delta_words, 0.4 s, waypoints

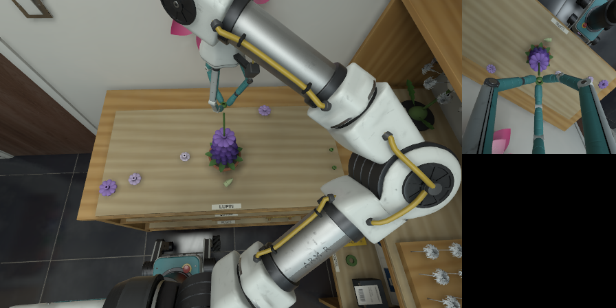R -10 441 336, 0 100 0, -99 0 -15, 12, tips 0 -13 199, 12 8 199, -10 4 199. Base. Camera 1587, 2 91 40, 100 -2 0

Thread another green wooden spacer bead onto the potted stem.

R down 35 tipaway 0 close 12t500504499i497497499m504497499 B500500500
